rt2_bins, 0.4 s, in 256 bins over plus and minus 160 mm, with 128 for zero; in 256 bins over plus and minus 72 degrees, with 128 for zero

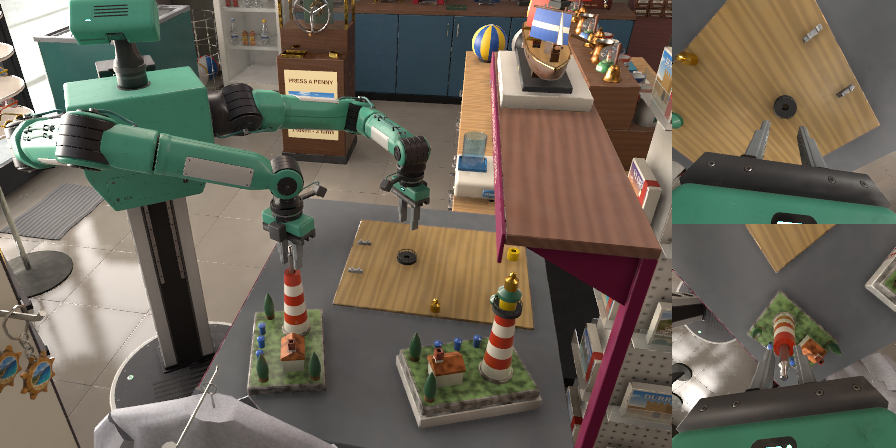R 524 224 222, 0 1 -100, 88 48 0, 27. L 379 612 139, 1 0 -100, -99 -10 -1, 40. Base. Camera 1501 -85 954, -78 33 -53, 41 91 -2

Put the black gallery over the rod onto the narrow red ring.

0 129 127 165 128 128 128 190 128 129 123 128 128 148 94 128 128 128
